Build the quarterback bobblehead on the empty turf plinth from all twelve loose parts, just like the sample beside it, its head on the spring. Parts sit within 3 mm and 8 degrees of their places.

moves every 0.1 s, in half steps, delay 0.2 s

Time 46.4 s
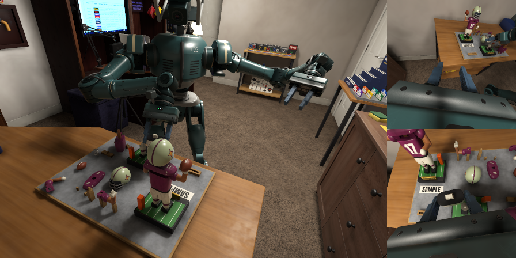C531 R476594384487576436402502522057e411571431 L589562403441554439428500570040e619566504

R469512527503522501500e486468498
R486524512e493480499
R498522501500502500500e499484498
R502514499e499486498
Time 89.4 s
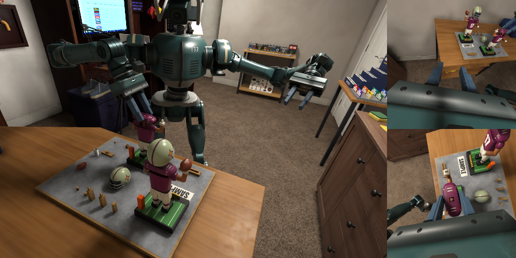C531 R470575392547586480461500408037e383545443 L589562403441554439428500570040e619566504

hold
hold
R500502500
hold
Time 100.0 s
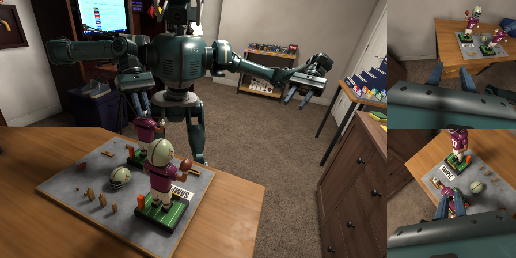C531 R469573391534581453420499440015e381542445 L589562403441554439428500570040e619566504

R500504500
hold
hold
R500504500500500500513
hold
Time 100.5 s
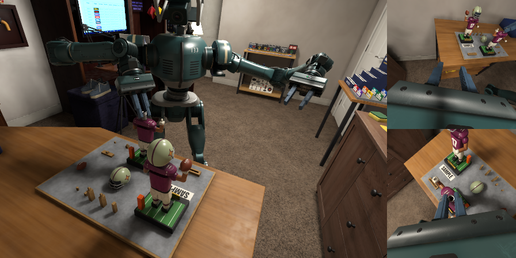C531 R469574391534581453420499440015e381543445 L589562403441554439428500570040e619566504

hold
hold
hold
hold
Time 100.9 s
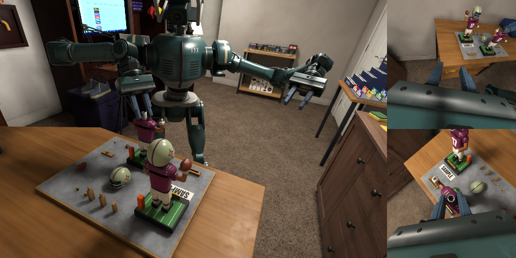C531 R469574391534581453420499440028e381543445 L589562403441554439428500570040e619567504

R495488507
R488474513500502500500
R480462505503512501500
R474462488506524504500
R475472468507534505500
R478488453509538504540
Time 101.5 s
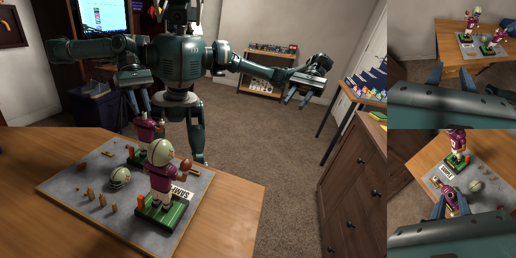C531 R467570392533582452418499443028e380541446 L589562403441554439428500570040e619566504

R481498445508538503540
R480502443508538503540
R481506445508538503540
R482512446508538503533
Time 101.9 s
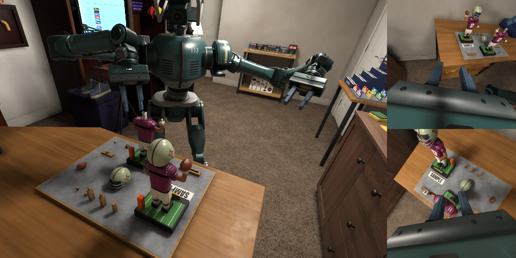C531 R462566384518585451406500465036e386538442 L589562403441554439428500570040e619566504

R484524450510538502500e538492478
R486536458509540500500
R488544468509540500500
R491552478509538500500
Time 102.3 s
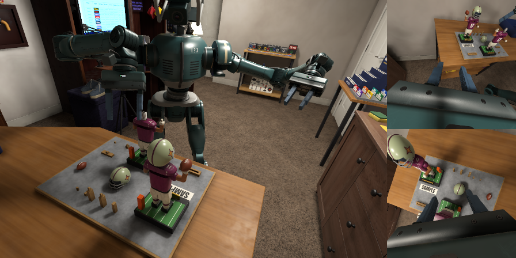C531 R459569373504589454400500492072e394537437 L589562403441554439428500570040e619566504

R494556487508538498500
R495558494508538498500
R496558500508538498500
R496558502507538496500
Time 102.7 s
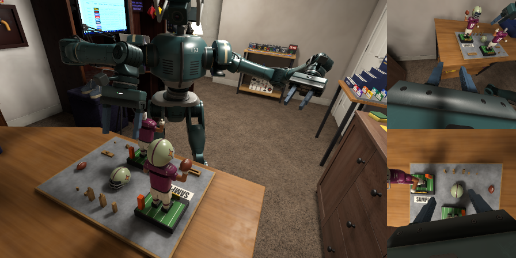C531 R457579367492592461402501520078e400539433 L589562403441554439428500570040e619566504

R497560504507538496500
R496560502509538495500
R498558501508538494500
R496558502506538495500
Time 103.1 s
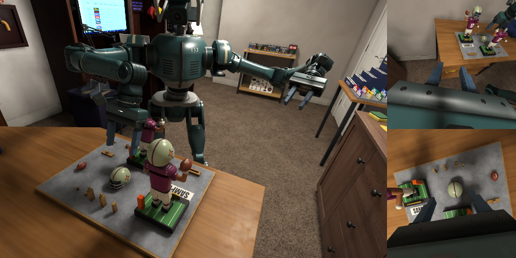C531 R456591368485594470412501547078e405544431 L589562403441554439428500570040e619566504

R496556502506534495500
R495552498504530496500
R495536498503518496500
R496522497
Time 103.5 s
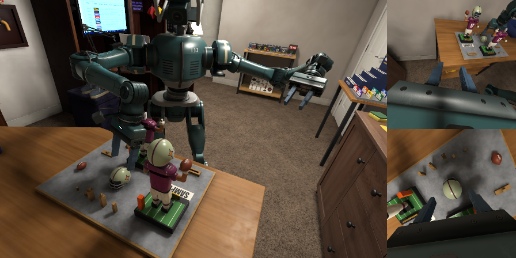C531 R456604368482596480427500568078e409550429 L589562403441554439428500570040e619566504

hold
R499504498
hold
hold
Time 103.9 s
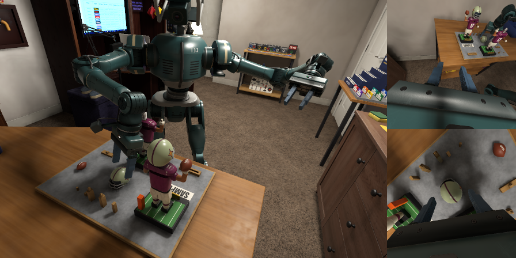C531 R455609367482597483433501574078e410553429 L589562403441554439428500570040e619566504

hold
R499518498
R496536496
R493542495
R494534492
